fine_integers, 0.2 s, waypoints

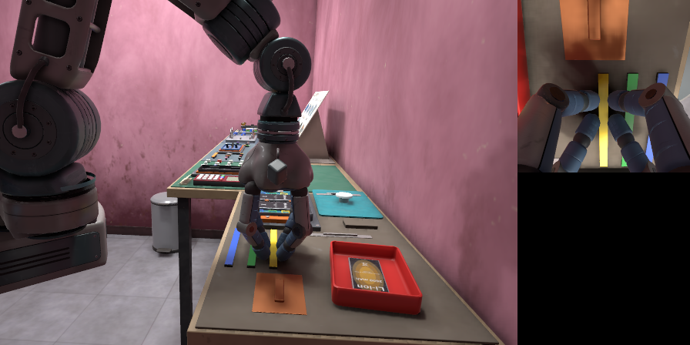R 324 -328 18, 0 0 -100, -2 100 0, 21, tips 0 -20 158, 20 0 157, 0 20 158, -20 0 158. Base. Camera -26 -689 240, 64 74 -21, 76 -65 3
32448,-32809,1818,382,-31390,2,2062,0,-1957,15780,1956,0,15740,0,2004,15767,-1956,0,15761,0,0,0

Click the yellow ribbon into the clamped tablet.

32455,-32881,1896,549,-31432,46,1035,0,-1357,15780,1542,0,15734,0,1591,15761,-1542,0,15755,24,0,-3
